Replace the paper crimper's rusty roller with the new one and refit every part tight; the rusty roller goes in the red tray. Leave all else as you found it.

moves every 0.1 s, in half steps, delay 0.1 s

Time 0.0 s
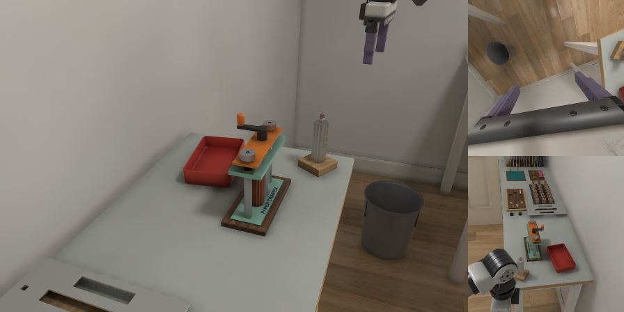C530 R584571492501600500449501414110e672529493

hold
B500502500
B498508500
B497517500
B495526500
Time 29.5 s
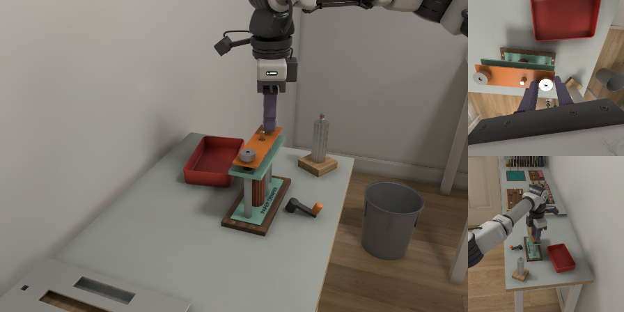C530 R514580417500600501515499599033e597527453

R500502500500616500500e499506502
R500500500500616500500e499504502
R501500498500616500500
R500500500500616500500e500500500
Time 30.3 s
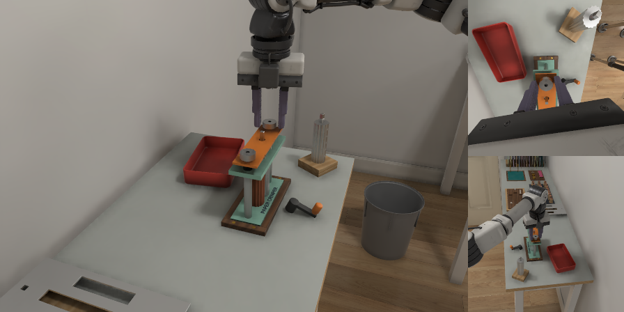C530 R514580416500600501593500463033e598525452

R499500502500526500500
R500500500
hold
hold
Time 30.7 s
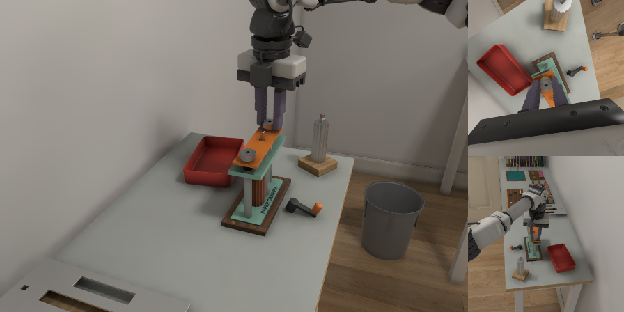C530 R514580416500600501584500445023e598524452

R500500500500452500500
R500500500500406500500e492532511
R500500500500386500500
R500500500500386500500
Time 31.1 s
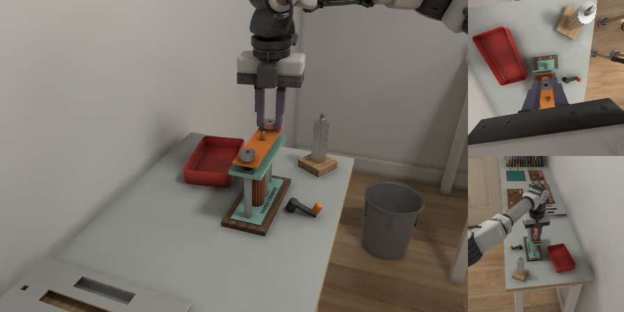C530 R514580416500600501599500485023e597527453

R500500500500384500500
R500500500500384500500
R500500500500384500500
R500500500500386500500
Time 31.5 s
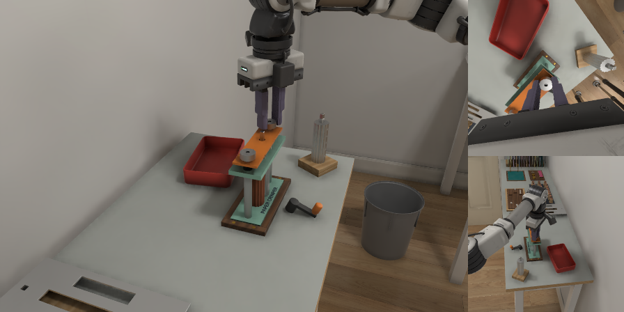C530 R514580416500600501577500564023e596533455

R502500501500386500500
R502500501500384500500
R500500500500384500500
R500500500500384500500e498500499
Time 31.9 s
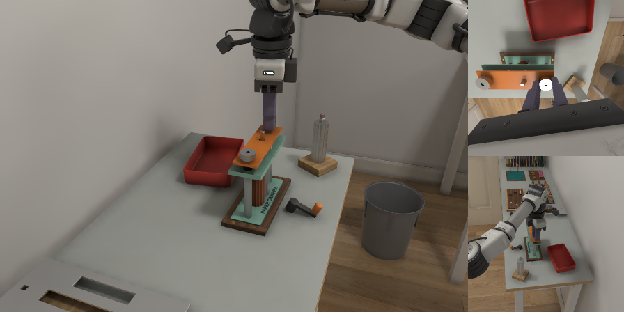C530 R514580416500600501503499600023e595538456

R500500500500384500500
R502500501500384500500
R500500500500384500500e503492500
R500500500500384500500
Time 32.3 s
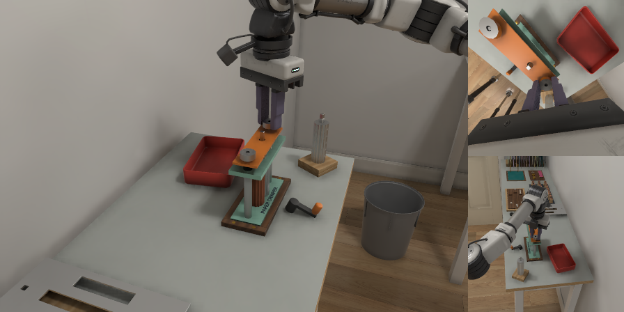C530 R514580416500600501421500561023e594538456

R500500500500386500500
R500500500500384500500e503496500
R500500500500384500500e504486498
R500500500500384500500
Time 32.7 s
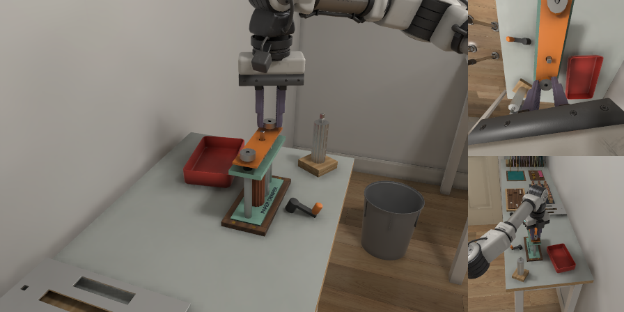C530 R514580416500600501402500481023e594537456

R500500500500384500500
R500500500500384500500e503496500
R500500500500386500500e501492498
R500500500500386500500
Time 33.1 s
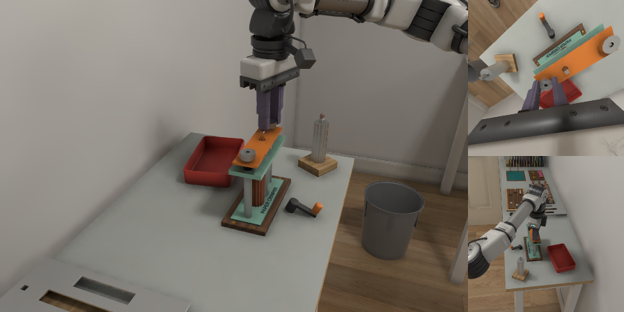C530 R514580416500600501440501420023e594538456

R500500500498384499500
R500500500500392500510
R500500500500430500500
hold
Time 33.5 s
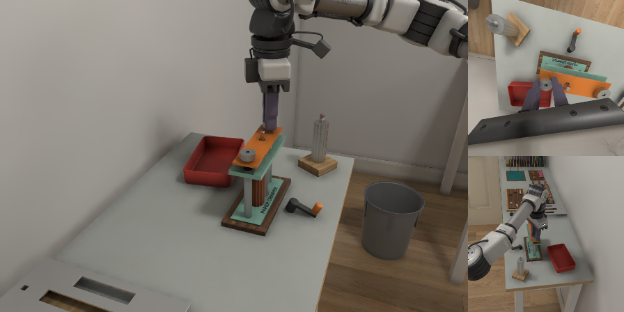C530 R514580416500600501514501401023e593541456

hold
R500500500500508500500
R500500500500548500500
R500500500500590500500
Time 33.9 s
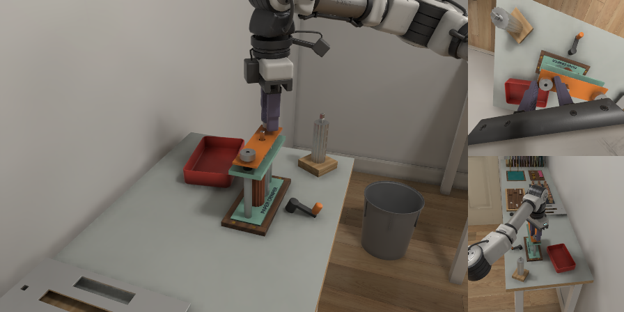C530 R514580416500600501513501401033e593542456

R500500500500612500500
R500500500500616500500
R500500500500616500500
R500498500500616500500
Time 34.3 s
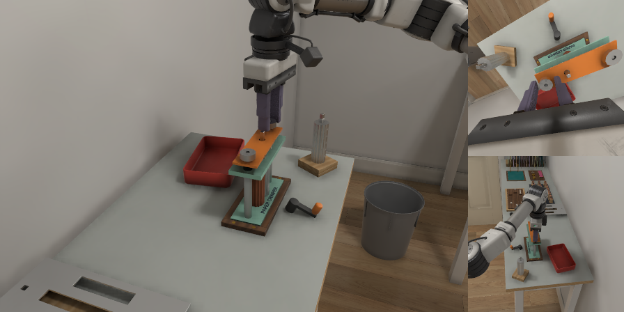C530 R514580416501600501438501422033e594538456

R500500500500616500500e509468494
R500500500500614500500
R500500500500614500500
R500500500500616500500
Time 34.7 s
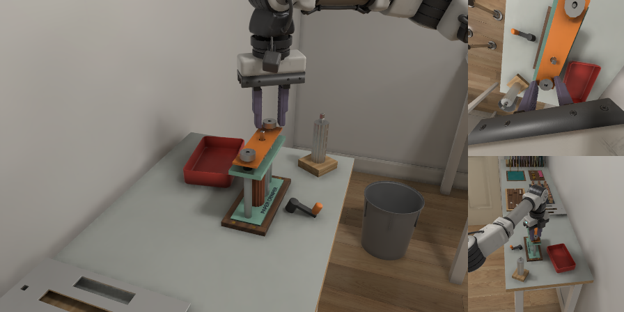C530 R514580416501600501400501494033e596532454

R500500500500616500500e505484496
R500500500500616500500e502500501
R500500500500616500500
R500500500500616500500e502502501
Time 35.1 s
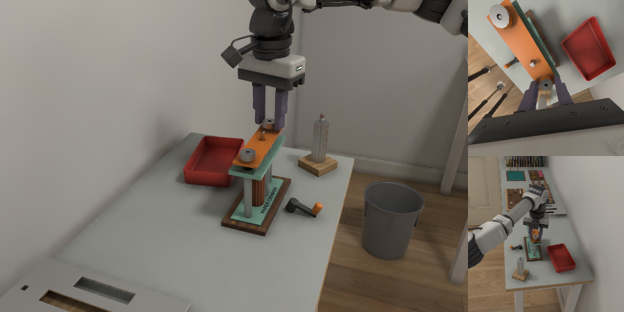C530 R514580416501600500429500571033e597528454

R500498500500616500500e502502501
R500500500500616500500e500498500
R500500500501616498500e497504500
R500500500500616500500
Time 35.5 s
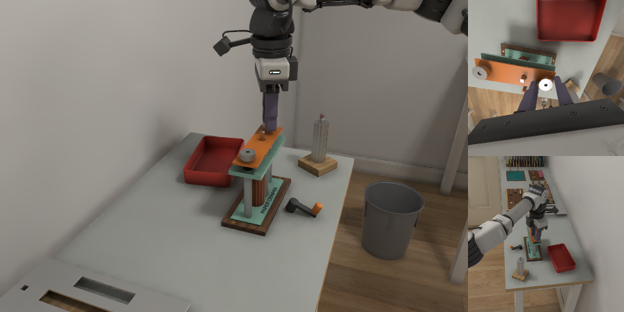C530 R515580416501600500517500599033e597528454

R500500500500616500500e500502500
R502500501500616500500e502500501
R500500500500616500500e501496498
R500500500501616498500e497504500
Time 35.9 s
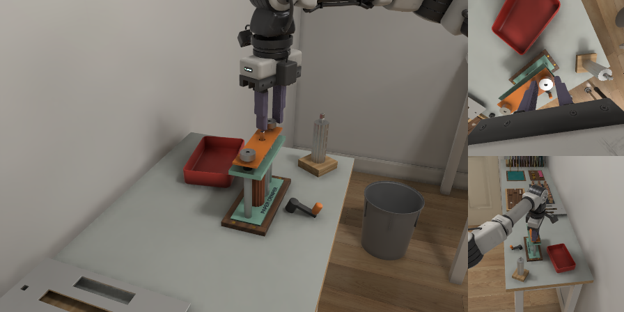C530 R515580417500600500585500553033e597528453

R500500500501616498500
R500500500500616500500e500500500
R502500501500616500500e500504503
R500500500500608500467
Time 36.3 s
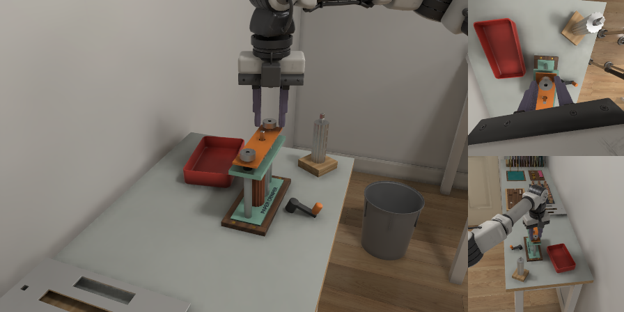C530 R515580416500600500596500471033e597528454

R499500502500568500500
R500500500500526500500
hold
R500500500
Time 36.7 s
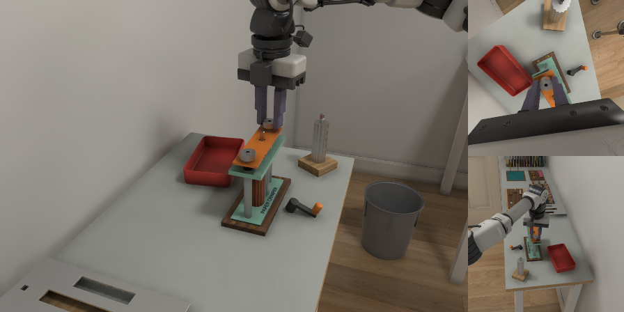C530 R515580417500600501582500443024e597526453

hold
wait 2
R500500500500454500500
R500500500500406500500
R500500500500386500500
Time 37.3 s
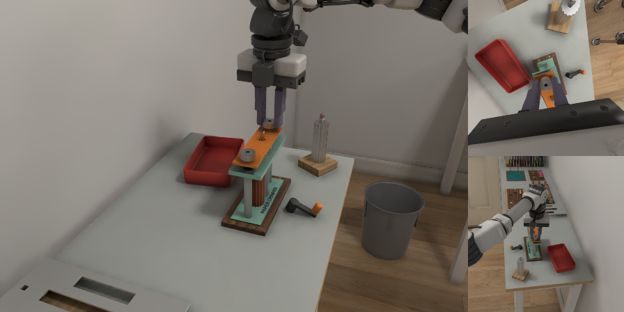C530 R514580417500600501593500463023e597527453

R500500500500386500500e491534509
R500500500500386500500
R500500500500386500500
R502500501500384500500
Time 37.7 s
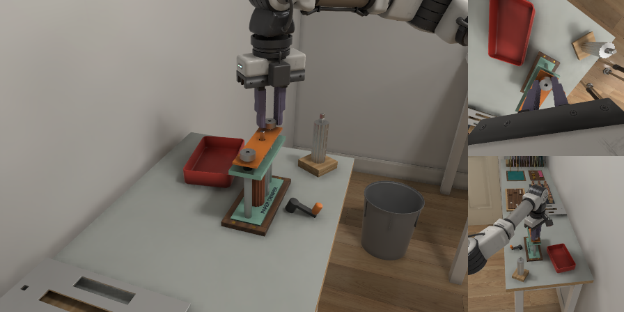C530 R514580416500600501585499553023e595535455

R502500501500384500500
R502500501500386500500
R503500500500386500500e500502500
R502500501500386500500
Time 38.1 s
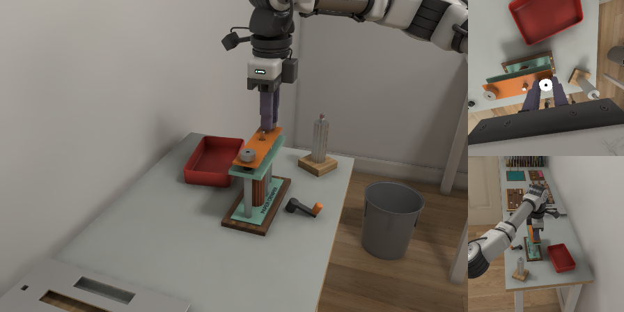C530 R514580416500600501527499596023e594538456

R502498501500384500500
R502498501500384500500e500498500
R502498501500386500500e504484498
R502498501500386500500
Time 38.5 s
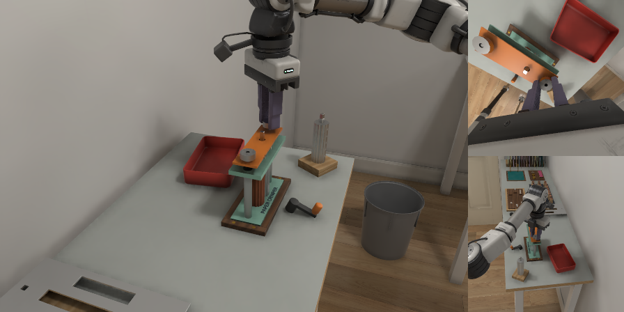C530 R514580416500600501446499584023e594539456

R502498501500386500500
R502498501500384500500e501492498
R502498501500384500500
R502498501500386500500
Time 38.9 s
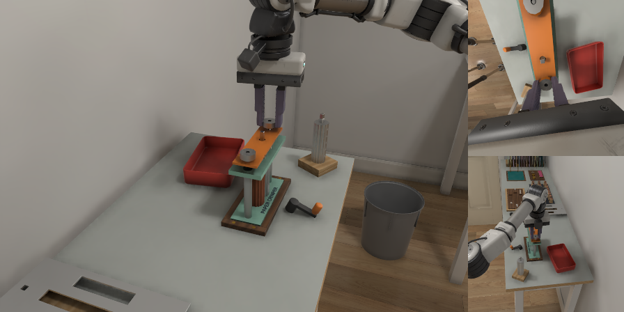C530 R514580416500600501400500506023e594538456

R500498500498386499500e498498499
R500498500500384500500e504484498
R500498500500384500500
R500498500500386500500
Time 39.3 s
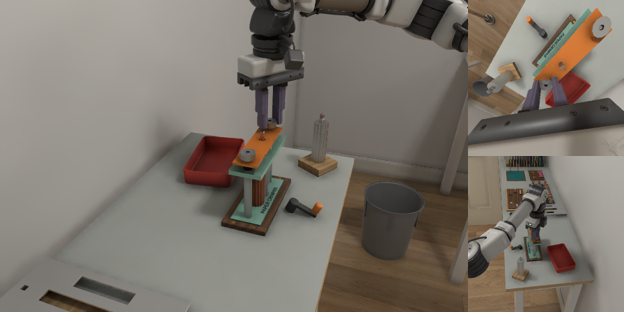C530 R514580416500600501429501430023e594538456

R500498500500386500500e501494498
R500498500500384500500
R500498500500392500500e500502500
R500500500500432500500
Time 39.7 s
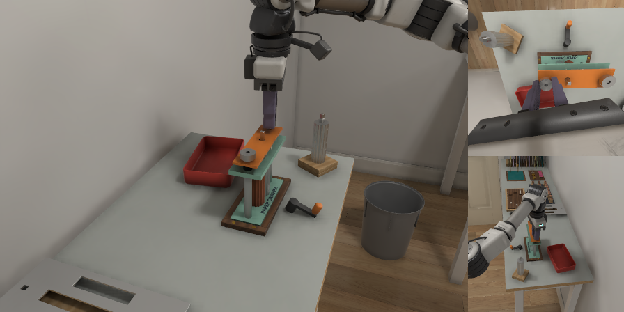C530 R514579416500600501503501400023e594538456

R500500500500474500500
hold
hold
hold
R500484503500504500500
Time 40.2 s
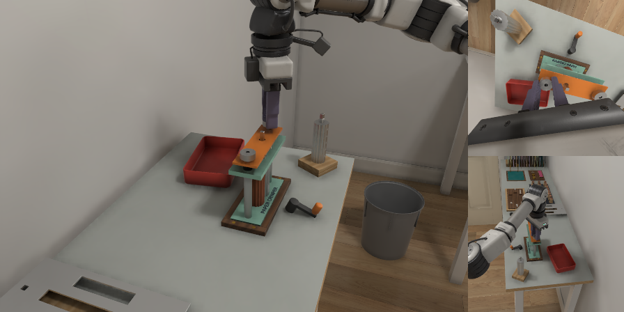C530 R514579416500600501514501401023e594539456

R501470506500510500500
R500474517500536500500
R497492532500568500500
R495510545500592500500
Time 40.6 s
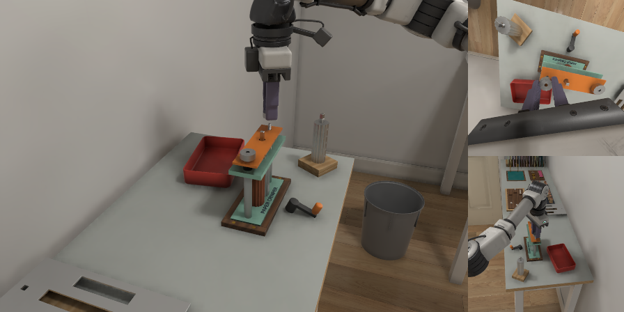C530 R515575418500600501502501400023e595536455

R496522551500604500500
R497532554500608500500
R497540554500610500500
R496548551500610500500
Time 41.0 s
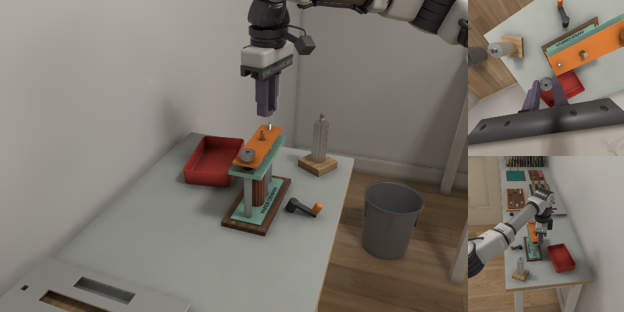C530 R514580430501600501428501430023e599535457

R497558554500610500500
R495574553500608500500
R496588548500602500500
R498594538502580501500
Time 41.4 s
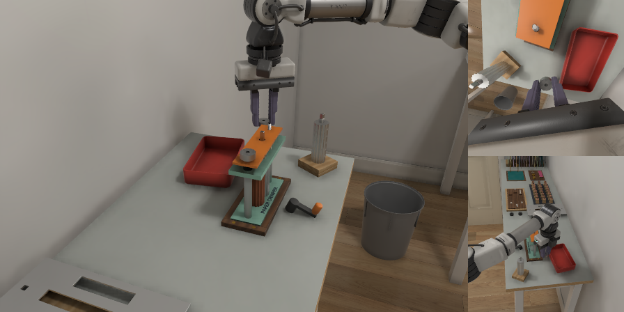C530 R513594441501600500400501503023e601540460

R499592526502554501500
R499572512500526500500
R499548504500510500512
R500522500
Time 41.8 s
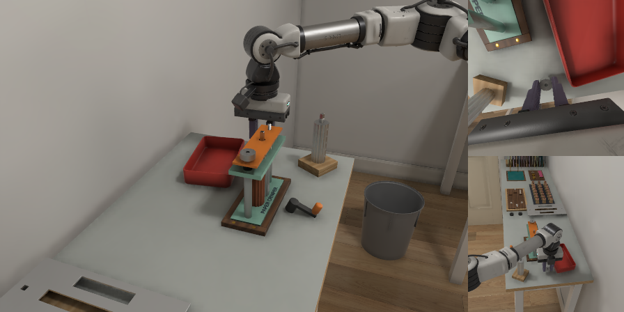C530 R513610445501600500406501535023e601545461

hold
hold
hold
hold
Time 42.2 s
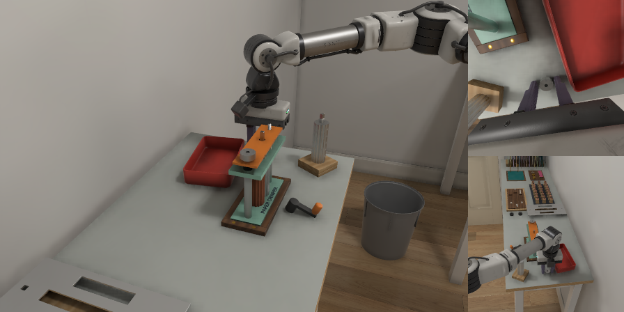C530 R513613445500600500407500537035e601547461

hold
hold
R500478500
R500456500
R500436500
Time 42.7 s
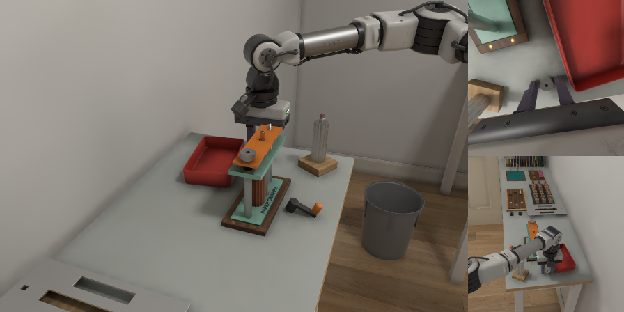C530 R513612445501600500407500536035e602546461

R499424494500504500500
R497408483500518500500
R494396464500534500500
R491400440500556500500
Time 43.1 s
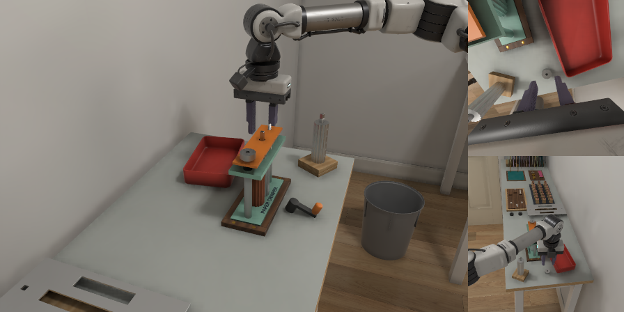C530 R512596444500600501409500541035e602538459

R487412420500578500500
R485434406500594500500
R483452398498602499500e465454459
R483468395498604499500e460474463
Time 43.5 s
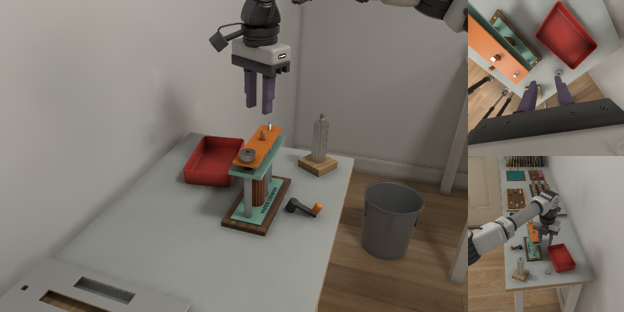C530 R510577428500600501442499582035e597525452

R483480395500604500500e460476460
R484494396500606500500e456488462
R484502396500606500500e452500464
R484514404498598499500e448526473
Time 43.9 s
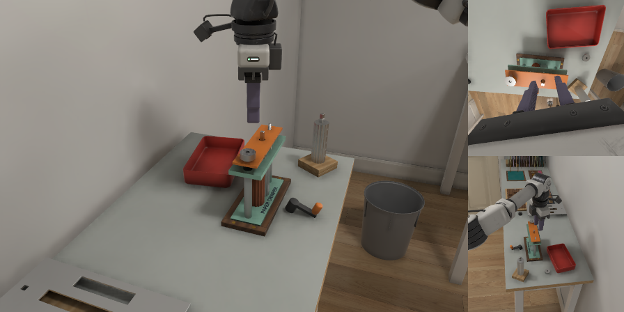C530 R506572406500600501515499599035e589520444

R487524418500584500500e449540479
R491534447500556500500e466534489
R497540476500526500465
R501532496
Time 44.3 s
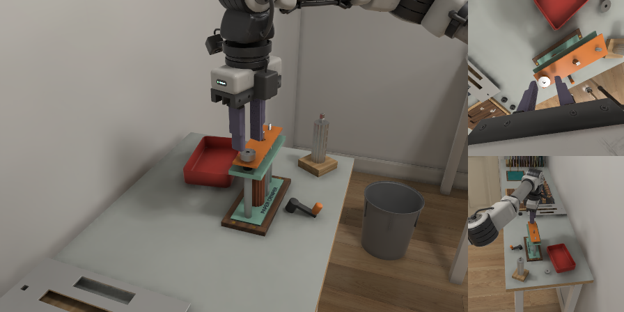C530 R504577389500600501567499574035e579526439

hold
hold
hold
hold
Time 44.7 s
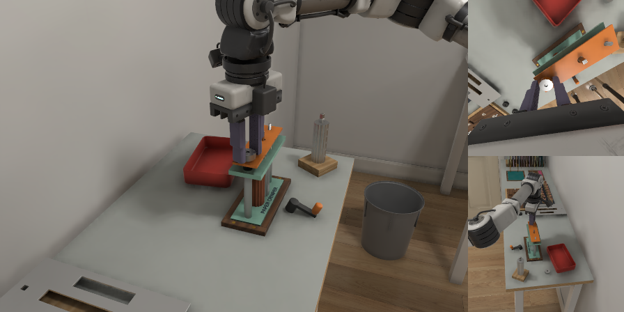C530 R504581389500600501569499572023e579527439

hold
hold
R500500500500478500500
R500500500500454500500
R500500500500444500500
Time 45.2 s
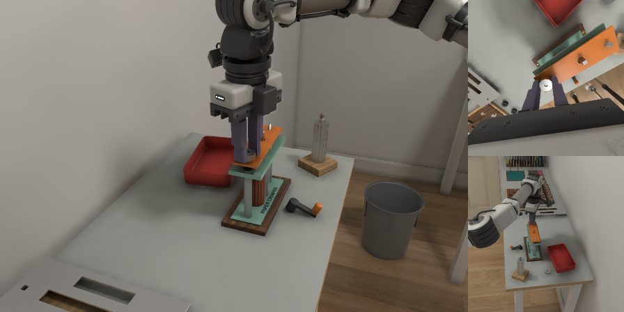C530 R504581388500600501565499576023e578528440

R502500501500440500500
R502500501500420500500
R502500501500398500500
R502500501500384500500
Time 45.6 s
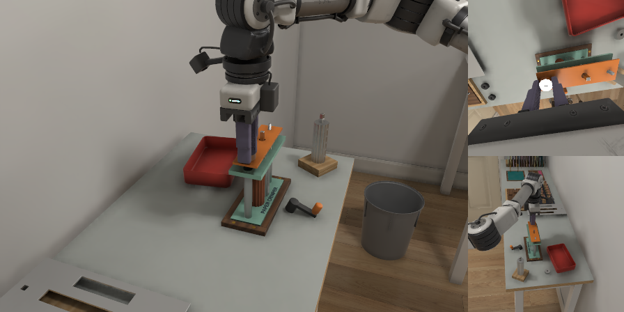C530 R504581388500600501523499597023e578531440

R502500501500382500500
R502500501500382500500
R500500503500382500500
R500500503500382500500
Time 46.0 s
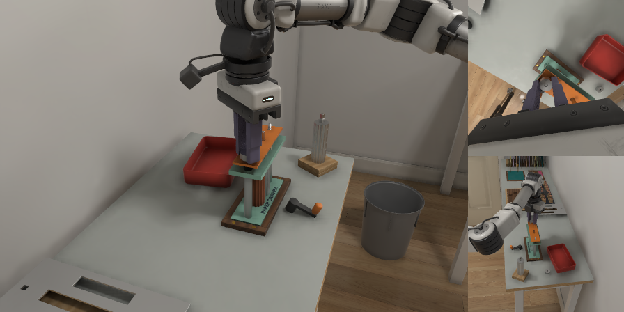C530 R504581388500600501442499582023e576535441

R500500503500382500500
R502500501500382500500e497510500
R502500501498382499500e502498501
R500500503498380499500
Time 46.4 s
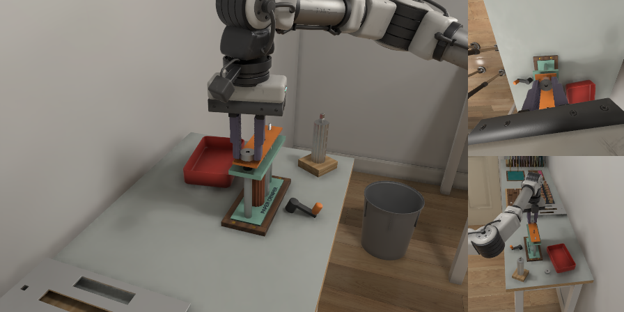C530 R504581388500600501400500499023e575539441

R500500503500380500500
R499500502500382500500e500502500
R500500500500382500500e504486498
R500500500500382500500
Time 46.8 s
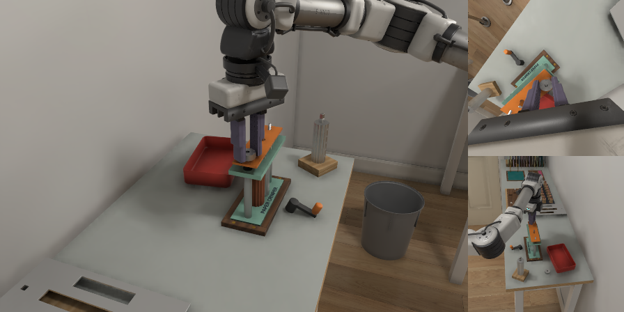C530 R504581388500600501436501423023e575538441

R500500503500382500500
R502500501500382500500
R500500500500390500510
R500500500500428500500
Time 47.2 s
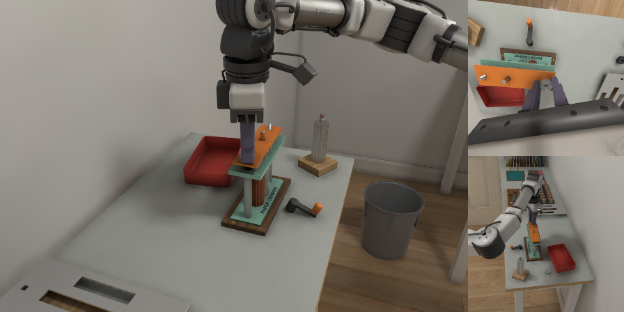C530 R504581388500600501506501400023e575541441

hold
hold
R500500500500508500500
R500500500500546500500
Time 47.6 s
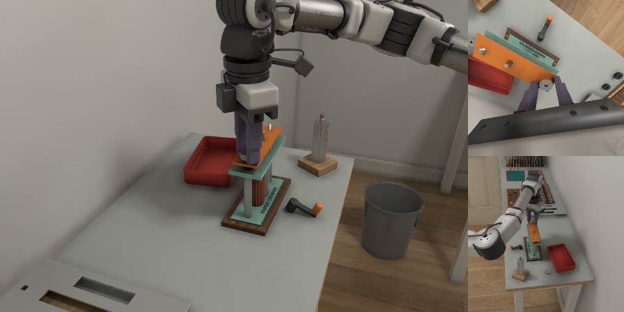C530 R504581388500600501537501407033e575542441

R500500500500590500500
R500500500500612500500
R500500500500616500500
R500500500500616500500
